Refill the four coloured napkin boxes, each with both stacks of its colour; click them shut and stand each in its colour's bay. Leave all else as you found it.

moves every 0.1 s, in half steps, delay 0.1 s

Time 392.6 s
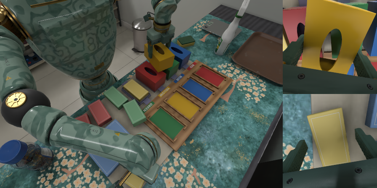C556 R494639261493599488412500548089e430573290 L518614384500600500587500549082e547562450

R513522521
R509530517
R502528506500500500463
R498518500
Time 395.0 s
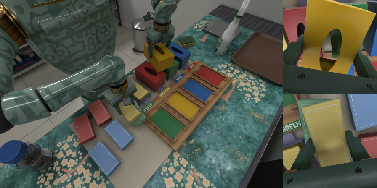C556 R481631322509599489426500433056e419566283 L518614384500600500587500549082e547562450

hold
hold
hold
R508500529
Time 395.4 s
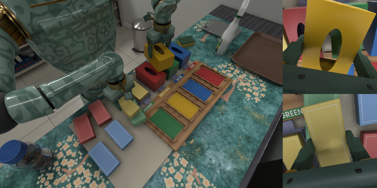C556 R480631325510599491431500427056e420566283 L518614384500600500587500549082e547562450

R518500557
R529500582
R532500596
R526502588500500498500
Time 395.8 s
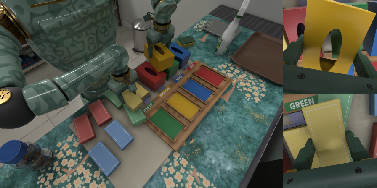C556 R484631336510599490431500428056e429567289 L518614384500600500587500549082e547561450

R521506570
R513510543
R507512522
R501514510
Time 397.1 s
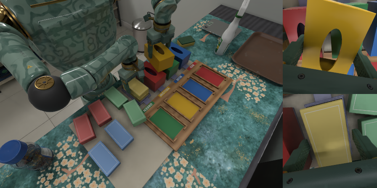C556 R490636352510599490431500428079e441571299 L518614384500600500587500549082e547562450

R554500449
R556502448
R551506453
R534520468
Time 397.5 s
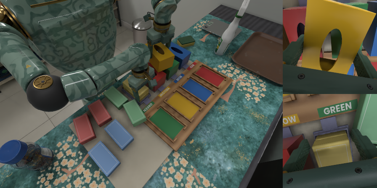C556 R502636341510599491431500428079e441571299 L518614384500600500587500549082e547562450

R517532483
R503530492
R493520491
R485510491
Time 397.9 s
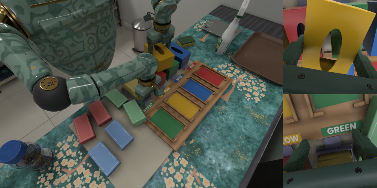C556 R507641336510599491431500428079e442574301 L518614384500600500587500549082e547562450

R483502489
R485498487
R487498489
hold
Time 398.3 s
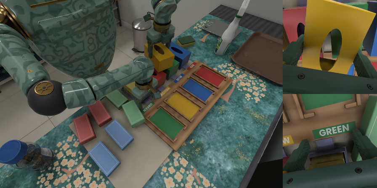C556 R504643333510599491431500428078e439575298 L518614384500600500587500549082e547562450

R496500498
hold
hold
R504470502 L483500481500496500500
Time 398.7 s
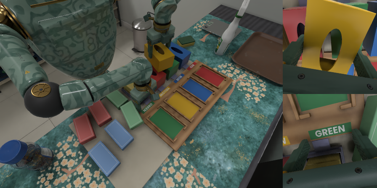C556 R502644332510599491431500428079e438575297 L518614384500600500587500549082e547562450

R504444498502502500516 L465502460500490500500
R487444481508514505500 L448502440500484500500
R469458462517528509500 L439504428500480500500
R453478447525540514500 L435504423500478500500
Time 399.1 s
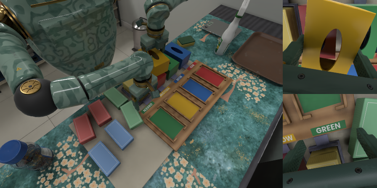C556 R501634330508600494426502433094e437569295 L509615374500600501582500557082e548560438

R442496442531546516500 L433504423500478500500e481496390
R438504442533550518500 L435504425498480500500e473498396
R440506442531550518500 L439506430498482500500e468498408
R449502450527542514500 L453510447500486500500e473504432
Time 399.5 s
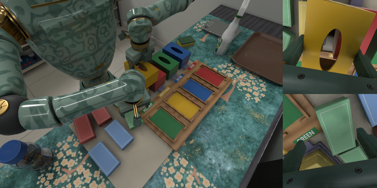C556 R489633317497599517407504464094e423573285 L495616358500600501572499569082e544559414

R463502461521532511500 L468516466
R479502481512518507500 L485526485
L496534496
R498498502 L500542502498500500500
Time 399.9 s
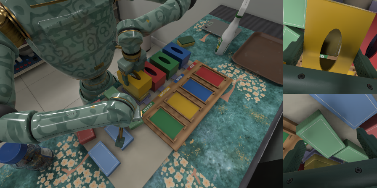C556 R482633310496595531401501484094e413576281 L489621351500600501569499572082e539561403

L500546502
L498544500
R500500500 L500538500
L500526502
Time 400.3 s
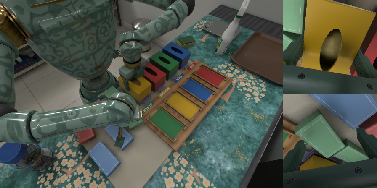C556 R482633310496595530401501484094e412576281 L489631351500600501569499572082e539568403

L500516502
hold
L498502500
hold
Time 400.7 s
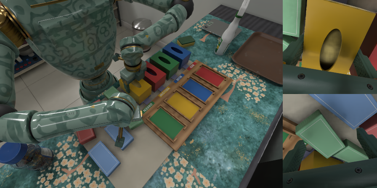C556 R482633310496595530401501484094e412576281 L489634351500600501569499572082e539571403

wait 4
L500496502
hold
hold
hold
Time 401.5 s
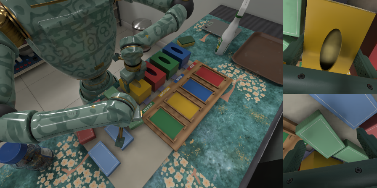C556 R482633310496595530401501484094e412576281 L489634351500600501569499572082e539571403

L498510500
L498518500
L500522502
L500522502
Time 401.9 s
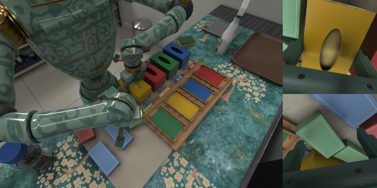C556 R482633310496595530401501484094e413576281 L489636351500600501569499572082e538572403

L500524502
hold
hold
hold
L500502502e500508502
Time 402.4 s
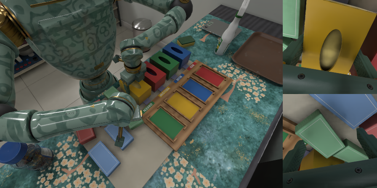C556 R482633310496595530401501484094e413576281 L489636351501600500569500572082e538573403

L500484502
L500468502
L498460502
L498474500
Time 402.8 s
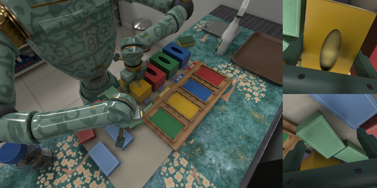C556 R482633310496595530401500484094e413576281 L489634351500600501569499572082e539571403

L500490500
hold
hold
L515496485
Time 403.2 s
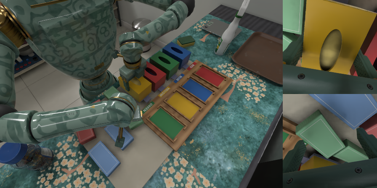C556 R482633310496595530401501484094e412576281 L489630351500600501569499572082e539569403

L536494468
L553492451
L564488440
L570486437e493506487
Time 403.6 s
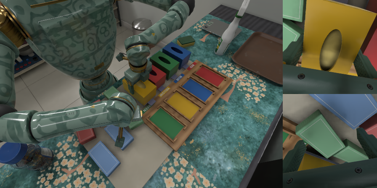C556 R482633310496595530401501484094e412576281 L495629346500600501569499572082e539568403

L572488437
L574488439498500498500
L576488447
L584488472
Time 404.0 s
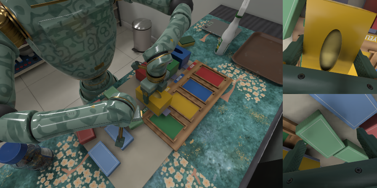C556 R482633310496595530401501484094e412576281 L512627331500600501569499572082e536569398

L588490498
L584494530
L573496551498500498500
L553498552
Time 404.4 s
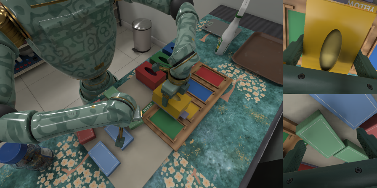C556 R482633310496595530401501484094e412576281 L531625330500600501569499572082e538569402

L535498538
L517498519
hold
hold
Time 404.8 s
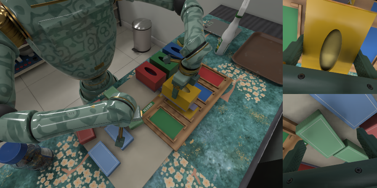C556 R482633310496595530401501484094e412576281 L540625338501600500569500572082e542569410

L500498500
L502498498
L515502485
L528508472
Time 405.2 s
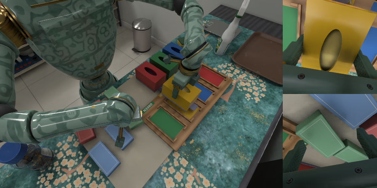C556 R482633310496595530401501484094e412576281 L540625338501600500569499572082e542569410

L528510474
L519512481
L511514491
L502518496
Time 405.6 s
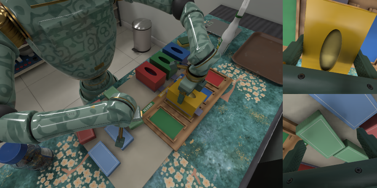C556 R482633310496595530401501484094e413576281 L546628333501600501569499572082e540571405

L500520500
L500520502
hold
hold
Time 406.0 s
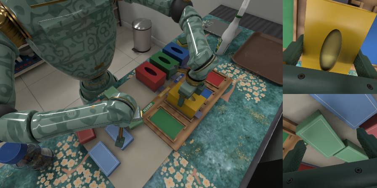C556 R482633310496595530401501484094e413576281 L546633332501600500569499572082e539574404

L498498500
hold
L498500502500500500514
hold
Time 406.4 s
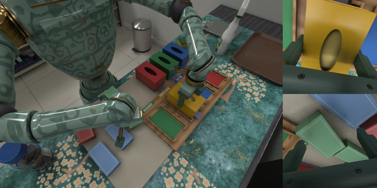C556 R482633310496595530401501484094e412576281 L546633332501600500569499572082e539574404

hold
L500498500
L500494500
L500472500
L496450504500500500503
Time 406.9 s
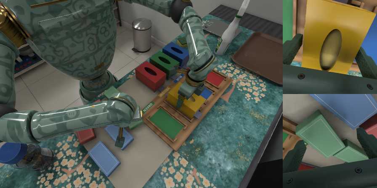C556 R482633310496595530401501484094e413576281 L546633332501600500569499572096e539574404

L476446524
L455454547
L440472564
L429488571
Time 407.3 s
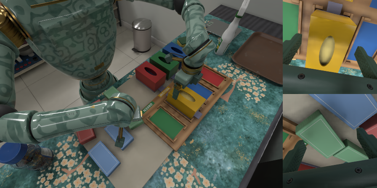C556 R482633310496595530401501484094e412576281 L539622339501600500569499572099e542568410

L425496575
L423498577502500504500
L423502577e511500549
L425504577e507504543
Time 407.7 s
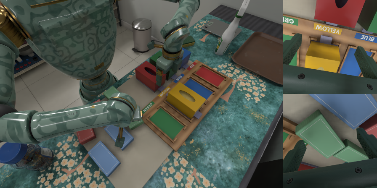C556 R482633310496595530401501484094e412576281 L524621355501600500569500572099e546565422

L427514575
L429520571
L442520558
L457516541
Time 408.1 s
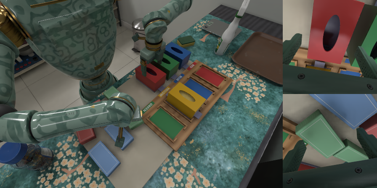C556 R482633310496595530401501484094e412576281 L510624369501600500569500572099e548566431

L476510522
L491502507
L498500502
hold
hold
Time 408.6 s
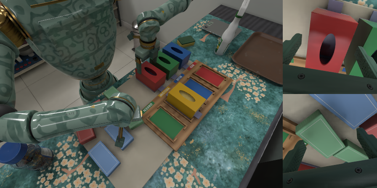C556 R482633310496595530401501484094e412576281 L504626375500600500569500572099e548567432

hold
L513504489
L524510478500498500500
L519524481
L511538489
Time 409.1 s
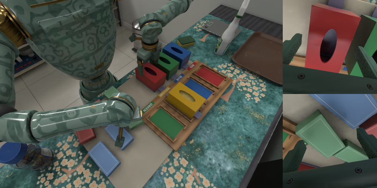C556 R482633310496595530401501484094e412576281 L507627372500600500569500573099e548568432

L504540496
L500534500
L498520502
hold
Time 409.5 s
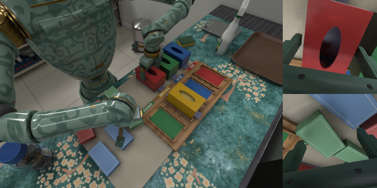C556 R482633310496595530401501484094e412576281 L509635371500600500569500573099e547573431

L500498500
L500498500500500500477
hold
hold
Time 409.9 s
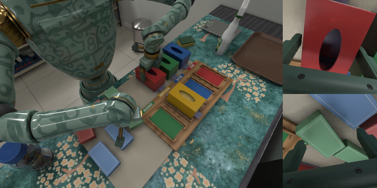C556 R482633310496595530401501484094e412576281 L509636371500600500569500573099e547574431

hold
L498494500
L498476500
L496458498500500500490
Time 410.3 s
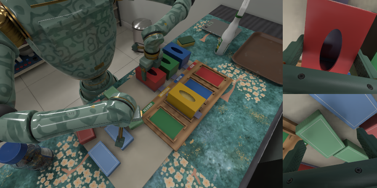C556 R482633310496595530401501484094e412576281 L508636371500600501569500573082e547574431

L477456478
L457464455e492484433
L444480440
L438494436
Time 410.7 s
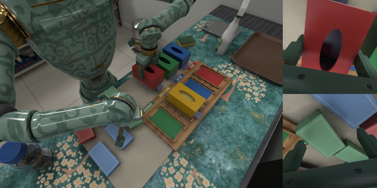C556 R482633310496595530401501484094e413576281 L504628366500600501569500573082e546568423

L442510442
L453526455498502500500
L474532476
L492530493
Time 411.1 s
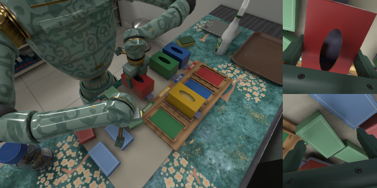C556 R482633310496595530401501484094e413576281 L491630353500600501569499572082e540569406

L498526500
L500520502
L500512502
hold
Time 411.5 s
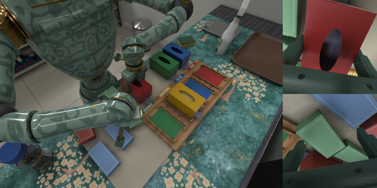C556 R482633310496595530401501484094e413576281 L490636352500600500569500572082e539574405

hold
R517498521506496500460
R537498545512490501460
R554500564518484501460
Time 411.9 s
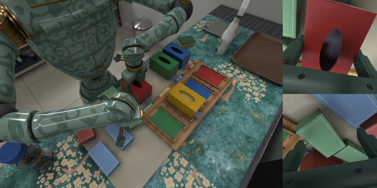C556 R483633311495595532401501483083e414576282 L490636352500600500569500572082e539574405

R563502576522482501460
R567506581522482501460
R567512579522482501484
R559524572522484499500
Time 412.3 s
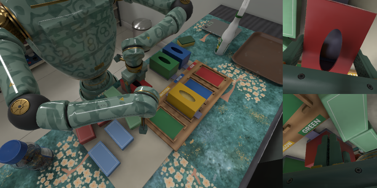C556 R497634327489589545405503470000e431579292 L490636352500600500569500572082e539574405

R546534561518486499500
R523538542510490499500
R507534522
R497528510
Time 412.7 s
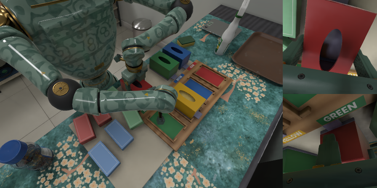C556 R507640340483582555408507461000e444583307 L490636352500600500569500572082e539574405

R498520504
R498510500500500500500 L500494500
L500488500
L498484500
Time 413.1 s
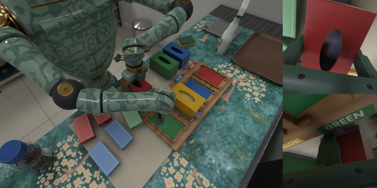C556 R506645341483582555408507461000e444585308 L490636352500600500569500572082e539574405

L498480500
L498484502
L500486502
hold
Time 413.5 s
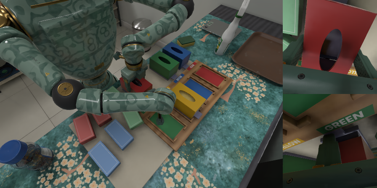C556 R506645341483582555408507461000e444585308 L490633352500600500569500572082e540571405

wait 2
L498498500
hold
R500494502 L500496500
R500488500 L500490500e500502502
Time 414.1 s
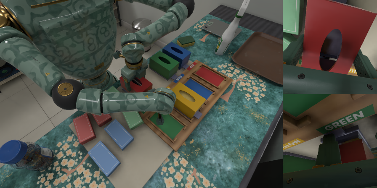C556 R506645341483582555408507461000e444585308 L490632352500600500569500572082e540571405

R504468494 L500468502
R511446491500500500540 L500446502
R509422489492498495540 L507428511
R499410490482494493540 L518422525500504500500
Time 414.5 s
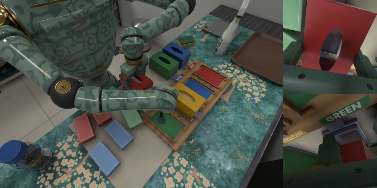C556 R508638340483582555408507461000e445581307 L491625352500600500569500572082e540566405

R465434484479492491540e463464447 L539446549500512500500
R429470477479492491540 L557478570502518500500
R410500472479492491540 L565496579502520500500e531516608
R402518469477492490537 L567500581502522500500
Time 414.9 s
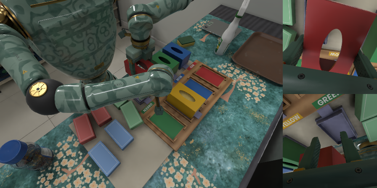C556 R503625337486589543411507456038e437573296 L497614360500600499574500568082e545559418

R398524471476492492500 L567500581500522500500
R398524471478490493500 L563500578500520500500
R398524469478490493500 L552500566502516498500
R398524469478492493500 L539500547502512498500
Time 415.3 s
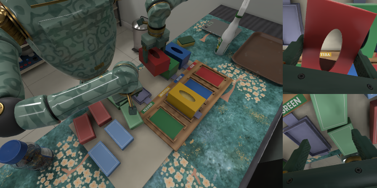C556 R479629329492597524414505448077e418573283 L514614379499600499585501553082e548562443

R400528469477492490500 L520500523
R406532472477492490500 L505500508
R423532477482492495500
R447528484488494497500
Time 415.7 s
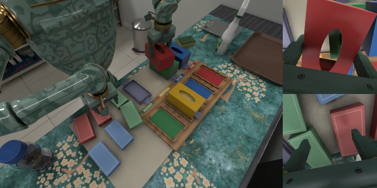C556 R457635323499600506418502443077e399573277 L519614385500600500587500549082e547563452

R472516492
R492504499498500500500
R498500500
hold
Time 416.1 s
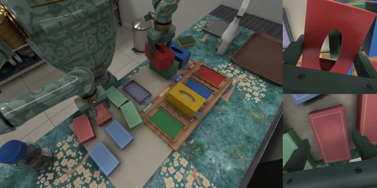C556 R450639321501600500419501441077e393573276 L519614385500600500587500549082e547563452

R498500502
R493502512
R487504519
R489510513
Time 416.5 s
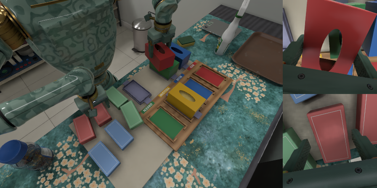C556 R450639321500600500419500441077e393573276 L519614385500600500587500549082e547563452

R496516506
R500518500
R500520500
R498520502
